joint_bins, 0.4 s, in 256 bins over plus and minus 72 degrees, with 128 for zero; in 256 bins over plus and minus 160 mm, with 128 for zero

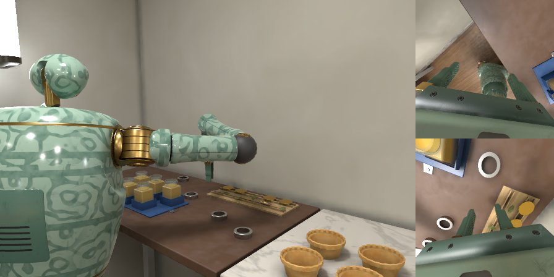R joints 81 73 -63 104 130 -123 -11, 462 -413 98, 0 1 -100, 99 -11 0, 44. L joints 92 48 -65 107 144 -140 113, 481 236 153, 0 -1 -100, 0 -100 1, 110. Torso joints 270. Base. Camera -772 -491 435, 99 7 -14, 6 -100 -2

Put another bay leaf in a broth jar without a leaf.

118 139 128 109 117 145 130 103 128 128 128 128 128 128 128 255 128 128 128 128
